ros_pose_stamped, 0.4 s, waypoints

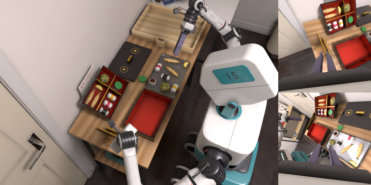R 399 -293 241, 9 64 -76, 30 -75 -59, 34. L 480 226 144, 37 -27 -89, -26 -95 17, 15. Camera 168 577 1294, 25 -46 -85, -90 -43 -3
right_pose: {position: {x: 0.3986, y: -0.2931, z: 0.2414}, orientation: {x: -0.930, y: -0.126, z: -0.095, w: 0.332}}
right_gripper: {position: 0.0342}
left_pose: {position: {x: 0.4803, y: 0.2259, z: 0.1441}, orientation: {x: 0.966, y: -0.112, z: 0.204, w: 0.114}}
left_gripper: {position: 0.0146}

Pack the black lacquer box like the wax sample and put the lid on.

right_pose: {position: {x: 0.4103, y: -0.3167, z: 0.1208}, orientation: {x: -0.990, y: 0.069, z: -0.010, w: 0.126}}
left_pose: {position: {x: 0.5017, y: 0.2609, z: 0.0951}, orientation: {x: 0.985, y: -0.017, z: 0.174, w: 0.002}}
